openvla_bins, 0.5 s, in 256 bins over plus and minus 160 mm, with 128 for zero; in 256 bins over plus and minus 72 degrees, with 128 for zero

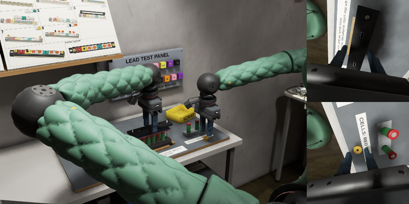R 219 121 1244, 3 92 38, -49 -32 81, 33. L -12 94 1170, 2 92 38, -49 -33 81, 55. Camera 656, -3 -92 -39

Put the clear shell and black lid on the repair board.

128 128 128 128 128 128 77 129 143 134 128 128 128 127
